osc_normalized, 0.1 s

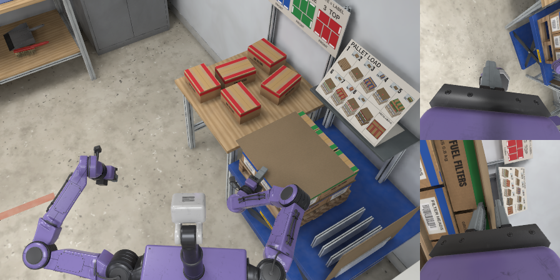R 615 -265 179, 81 -58 1, 0 0 100, 24. L 446 362 354, 34 -19 -92, -7 -98 18, 0. Base. Camera -349 -92 1705, 60 4 -80, 5 -100 -2

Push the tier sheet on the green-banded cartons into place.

[-0.009, 0.010, -0.001, 0.000, 0.000, 0.000, 0.50, 0.000, 0.000, 0.000, 0.000, 0.000, 0.000, 0.99, 0.000, 0.000, 0.000]
